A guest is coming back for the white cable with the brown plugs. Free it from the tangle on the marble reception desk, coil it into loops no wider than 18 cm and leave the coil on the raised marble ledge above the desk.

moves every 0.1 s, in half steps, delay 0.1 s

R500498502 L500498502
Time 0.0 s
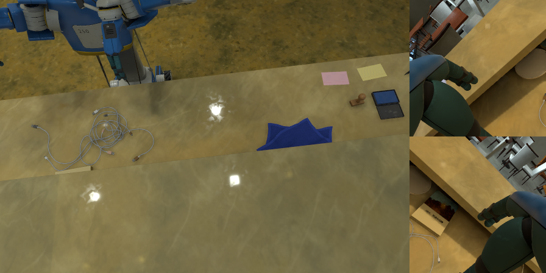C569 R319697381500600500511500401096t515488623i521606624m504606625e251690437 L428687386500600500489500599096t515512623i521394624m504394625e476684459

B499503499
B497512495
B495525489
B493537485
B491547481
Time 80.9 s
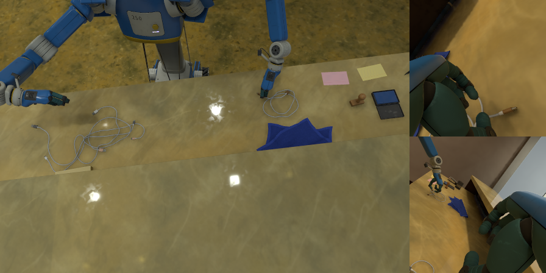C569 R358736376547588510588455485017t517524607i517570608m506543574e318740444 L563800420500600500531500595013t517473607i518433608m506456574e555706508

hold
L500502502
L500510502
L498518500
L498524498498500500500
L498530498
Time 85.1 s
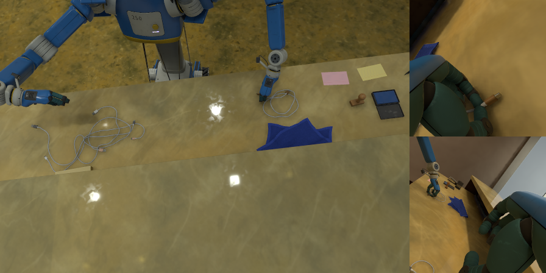C569 R358736376547588510588455485017t517524607i517570608m506543574e318740444 L563812420500600500531500595000t518464606i520451607m506456565e556709502

L498484500
L498480500500492500500
L498482498500482500500
L498486496500474500500
L498490494500468498500
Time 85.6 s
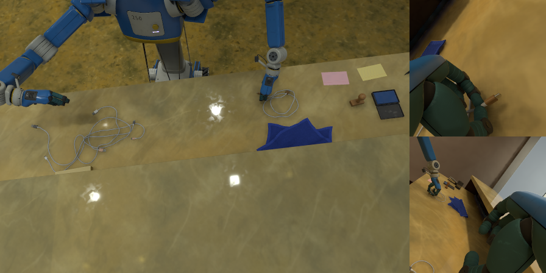C569 R358736376547588510588455485017t517524607i517570608m506543574e318740444 L562808419500600500519500598000t518464606i520451607m506456567e556707503

L498494496500468498500
L496496498498474500500
L498496498498480500500
L500494498500482500500e494484482
L498496500500484502500
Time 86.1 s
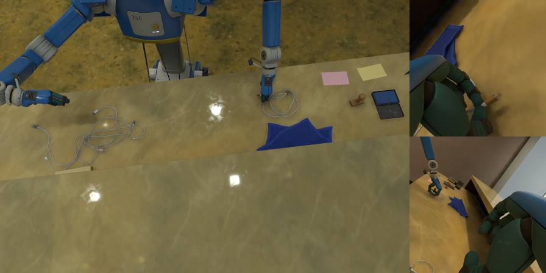C569 R358736376547588510588455485017t517524607i517570608m506543574e318740444 L562808418501600500497500600000t518464606i520451607m506456567e554701500

L496496500500486502500
L498498502500486500500e498496494
L500496500500486498500
L500494498498486498500
L500496498498486500500
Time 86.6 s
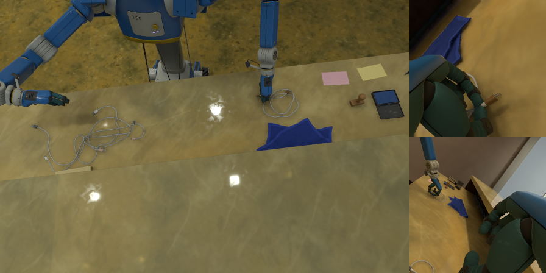C569 R358736376547588510588455485017t517524607i517570608m506543574e318740444 L562807417500600500485500599000t518464606i520451607m506456567e554700499

L500498500500486500500
L500496498500482500500
L498496496500474500500
L498496496500466500500
L500496494500462500500
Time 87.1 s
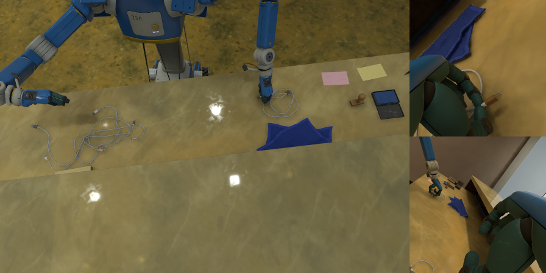C569 R358736376547588510588455485017t517524607i517570608m506543574e318740444 L562807416500600500464500593000t518464606i520451607m506456567e554703500

L500496494500460500500
L500496496500460498500
L500496496500462498500
L500496494500462500500
L500496494498460500500
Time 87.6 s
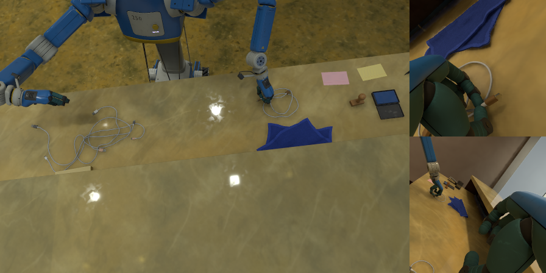C569 R358736376547588510588455485017t517524607i517570608m506543574e318740444 L563807414500600500433500575000t518464606i520451607m506456567e555705496

L502496496500460500500
L502498496500462500500
L502498496500462500500
L502498496500462500500
L502496496500462500500
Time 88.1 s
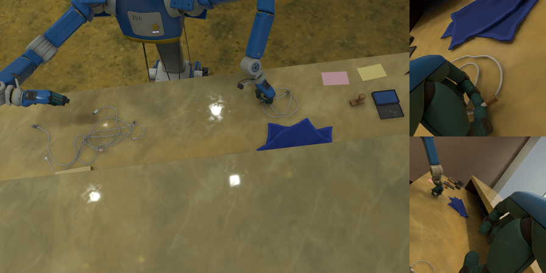C569 R358736376547588510588455485017t517524607i517570608m506543574e318740444 L563807412500600500411500546000t518464606i520451607m506456567e556709490

L502496496500462498500
L502498496500462498500
L504498496500462500500
L504498498500462500500
L504498498500462500500
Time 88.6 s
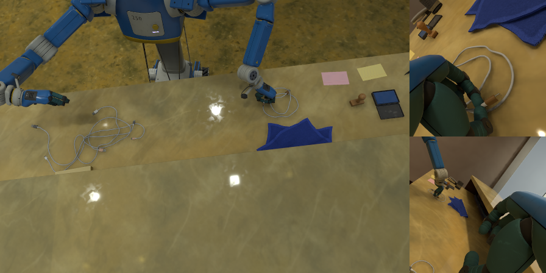C569 R358736376547588510588455485017t517524607i517570608m506543574e318740444 L565808411500600500401500512000t518464606i520451607m506456567e556712482

L504498498500460500500
L504498496500460500500
L504498496500462500500
L504498498500464500500
L504498500500468498500
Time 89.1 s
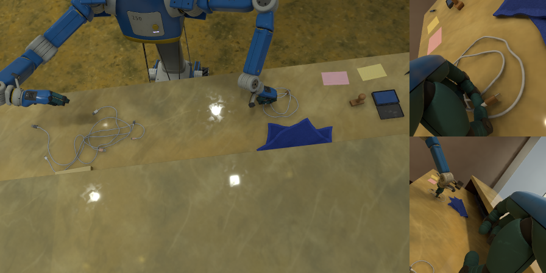C569 R358736376547588510588455485017t517524607i517570608m506543574e318740444 L566808410500600500403500476000t518464606i520451607m506456567e555716474

L504498500500474498500
L502496500500484500500
hold
L500496502500498500500
hold
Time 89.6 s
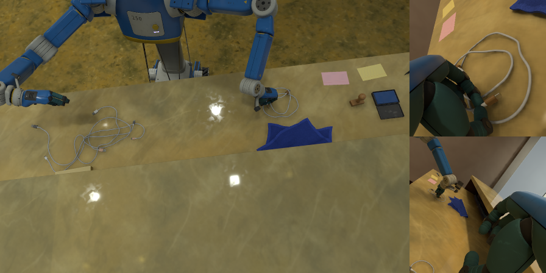C569 R358736376547588510588455485017t517524607i517570608m506543574e318740444 L567808410500600500407500463000t518464606i520451607m506456567e555718472

hold
L498498502
hold
Lt500498500i500502499m500500501
Lt499503500i498493500m500500503
Lt499508501i497484501m500500506
Lt499511501i497481500m500500506
Lt499510501m500500505
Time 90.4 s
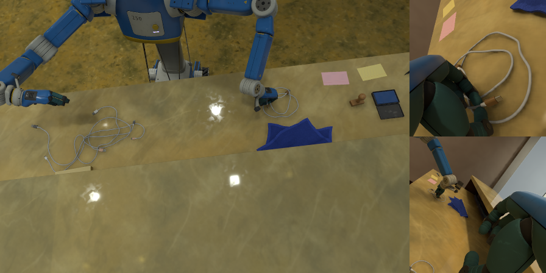C569 R358736376547588510588455485017t517524607i517570608m506543574e318740444 L567808410500600500407500463005t517468606i518441608m506456571e555718472

Lm500500502
Lt500502499m500500501
hold
hold
hold
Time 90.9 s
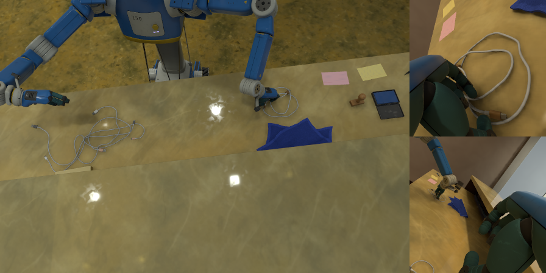C569 R358736376547588510588455485017t517524607i517570608m506543574e318740444 L567808410500600500407500463017t517476606i517431608m506456574e555718472

hold
L498492502
L498484502
L500474502
L500464502500502500500
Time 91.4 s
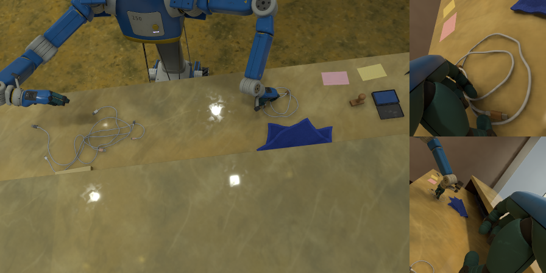C569 R358736376547588510588455485017t517524607i517570608m506543574e318740444 L567806410500600500407500463017t517476606i517431608m506456574e555717473

L500460504500506500500
L502464506500514500500
L504474508500524500500
L504484510500532500500
L508490510500536500500
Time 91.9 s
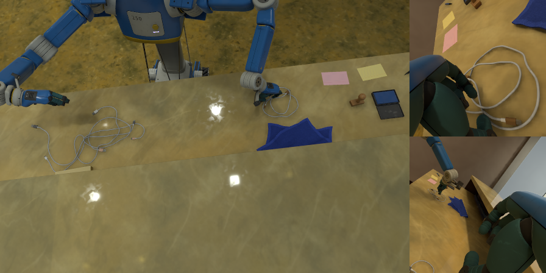C569 R358736376547588510588455485017t517524607i517570608m506543574e318740444 L567799411500600500403500476017t517476606i517431608m506456574e556713479

L508490510498538500500
L508492512498538500500
L508492512500538500500
L506492510500538500500
L506494510500540500500
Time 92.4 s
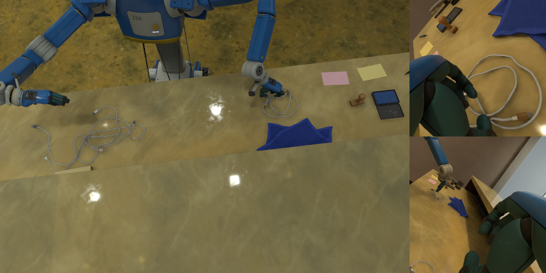C569 R358736376547588510588455485017t517524607i517570608m506543574e318740444 L570797413500600500401500511017t517476606i517431608m506456574e556708490

L508496512500540500500
L508496512500538502500
L506498512500538502500
L506500510498538500500e497492530
L506500510498538500500
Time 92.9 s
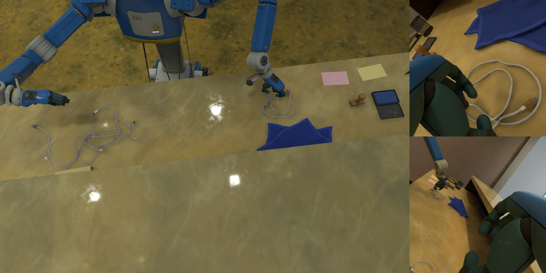C569 R358736376547588510588455485017t517524607i517570608m506543574e318740444 L572797416500600500411500546017t517476606i517431608m506456574e555703499

L506500510500538500500
L508502512500538500500
L508498510498536500500
L506498508500532500500
L504498506500524500500
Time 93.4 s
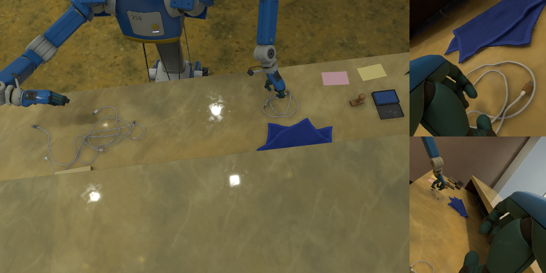C569 R358736376547588510588455485017t517524607i517570608m506543574e318740444 L574798418500600500432500573017t517476606i517431608m506456574e553701505

L502498504500514500500
L500498504
hold
hold
L496504502498498500500
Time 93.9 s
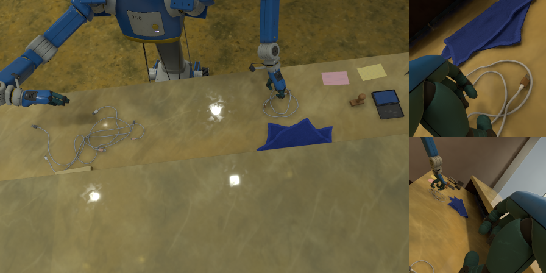C569 R358736376547588510588455485017t517524607i517570608m506543574e318740444 L574798418500600500439500579017t517476606i517431608m506456574e553700505

L496514500498496500500
L494524498500494500500
L494530498500492500500
L494532498500492500500
L494532500500494500500
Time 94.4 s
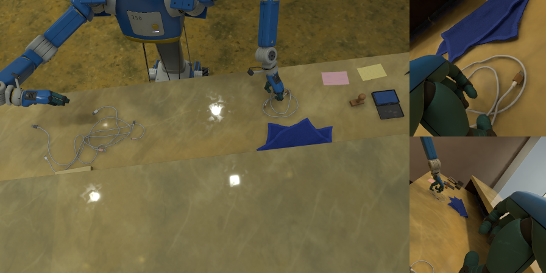C569 R358736376547588510588455485017t517524607i517570608m506543574e318740444 L573805417500600500434500575017t517476606i517431608m506456574e555703500

L496528500
L498524502
L500516502
L500510502
hold
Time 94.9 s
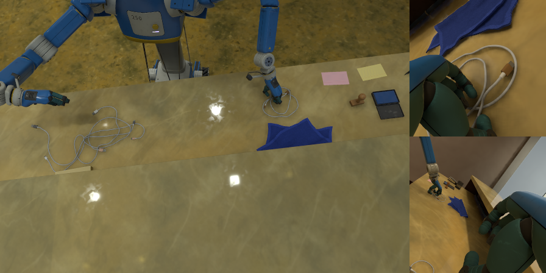C569 R358736376547588510588455485017t517524607i517570608m506543574e318740444 L573812417500600500434500575017t517476606i517431607m506456574e556706497

hold
hold
Lt500495500i500504501
hold
Li500504500
Li500505500
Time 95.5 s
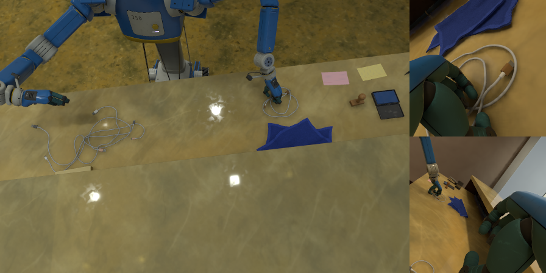C569 R358736376547588510588455485017t517524607i517570608m506543574e318740444 L573812417500600499433500575011t517471606i517434607m506456574e556706496

hold
Lt500499500i500504500
Lt500498500i500504500
Lt500497500i500504500
Lt500497500i500504501
Lt500497500i500504501
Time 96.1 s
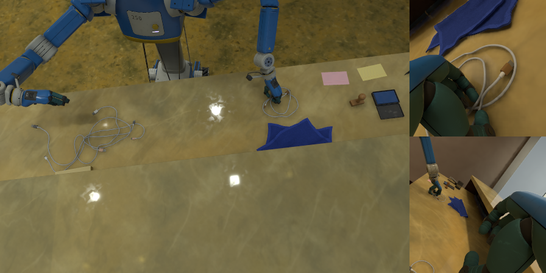C569 R358736376547588510588455485017t517524607i517570608m506543574e318740444 L573812417500600499433500575005t517468606i518440607m506456574e556706496

Lt501497500i501504500
Lt501497500i501505500
Lt500497500i500505500
Lt500497500i500504500
Lt500502500i500504500
